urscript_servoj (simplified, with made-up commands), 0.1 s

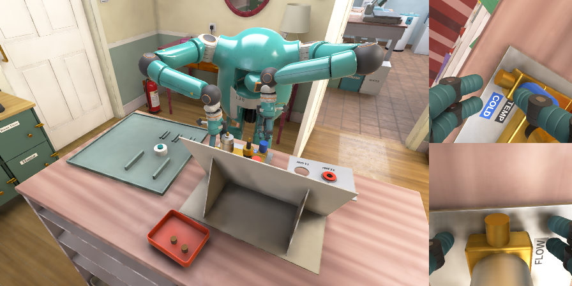R joints 94 54 -78 108 89 -73 -95, 448 -76 874, 1 16 -99, -98 18 2, 87, tips 0 -53 145, 12 51 146, -12 51 147. L joints 115 53 -93 132 -101 79 123, 382 97 917, 27 8 -96, 91 29 28, 27, tips 0 20 144, 12 -24 146, -12 -24 146. Torso joints 447. Base. Camera 1174 77 1460, -78 -19 -60, -24 97 1
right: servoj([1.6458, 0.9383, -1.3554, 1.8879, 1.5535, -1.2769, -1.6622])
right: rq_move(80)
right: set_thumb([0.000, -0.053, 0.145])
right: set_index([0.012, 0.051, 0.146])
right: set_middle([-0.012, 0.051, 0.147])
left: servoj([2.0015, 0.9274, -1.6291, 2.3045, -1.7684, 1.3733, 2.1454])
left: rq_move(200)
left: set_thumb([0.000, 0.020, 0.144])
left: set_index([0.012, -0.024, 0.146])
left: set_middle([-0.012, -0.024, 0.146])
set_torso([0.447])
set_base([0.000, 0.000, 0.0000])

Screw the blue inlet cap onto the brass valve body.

right: servoj([1.6366, 0.9367, -1.3637, 1.8929, 1.5295, -1.2617, -1.6538])
right: rq_move(111)
right: set_thumb([0.000, -0.050, 0.146])
right: set_index([0.012, 0.041, 0.148])
right: set_middle([-0.012, 0.052, 0.147])
left: servoj([2.0083, 0.9724, -1.6469, 2.2625, -1.7594, 1.3471, 2.0635])
left: rq_move(192)
left: set_thumb([0.000, 0.025, 0.145])
left: set_middle([-0.012, -0.023, 0.146])
set_torso([0.445])
